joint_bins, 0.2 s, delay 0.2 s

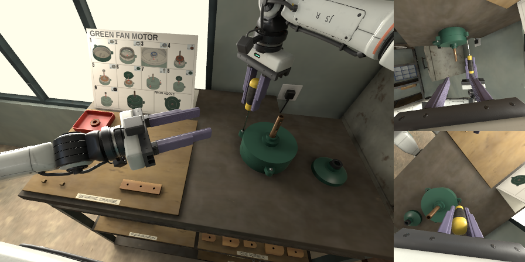R joints 98 3 -99 46 -79 90 -92, 594 -50 177, 1 0 -100, 72 70 0, 29. L joints 26 69 -54 130 -151 -3 -150, 438 72 224, 54 -84 -6, 84 54 0, 60. Torso joints 368. Base. Head 12 49. Camera 146 16 534, 64 14 -75, 21 -98 0

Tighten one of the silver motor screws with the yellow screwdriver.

129 127 125 126 131 128 219 0 128 128 128 128 128 128 128 119 128 128 128 128 128 128
